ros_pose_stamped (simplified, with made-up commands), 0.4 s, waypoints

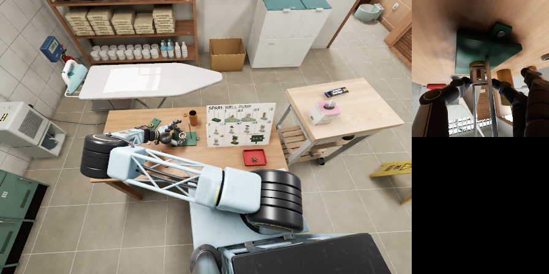R 611 273 864, 24 -75 -62, 97 22 11, 40, tips 0 -33 176, 30 95 176, 0 30 178, -30 95 176. Base. Camera 6 194 1880, 49 -7 -87, -15 -99 0
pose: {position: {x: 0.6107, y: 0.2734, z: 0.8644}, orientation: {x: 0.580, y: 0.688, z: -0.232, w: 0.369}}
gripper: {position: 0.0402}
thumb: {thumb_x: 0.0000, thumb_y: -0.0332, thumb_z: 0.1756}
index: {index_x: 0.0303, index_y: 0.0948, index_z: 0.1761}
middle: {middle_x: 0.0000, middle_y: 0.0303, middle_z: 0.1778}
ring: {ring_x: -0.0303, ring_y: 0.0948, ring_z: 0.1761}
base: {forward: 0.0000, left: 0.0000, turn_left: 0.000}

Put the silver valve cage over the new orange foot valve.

pose: {position: {x: 0.6103, y: 0.2739, z: 0.8600}, orientation: {x: 0.581, y: 0.688, z: -0.232, w: 0.369}}
gripper: {position: 0.0252}
thumb: {thumb_x: 0.0000, thumb_y: -0.0219, thumb_z: 0.1719}
index: {index_x: 0.0303, index_y: 0.0949, index_z: 0.1760}
middle: {middle_x: 0.0000, middle_y: 0.0123, middle_z: 0.1724}
ring: {ring_x: -0.0303, ring_y: 0.0946, ring_z: 0.1761}
base: {forward: 0.0001, left: 0.0000, turn_left: 0.000}
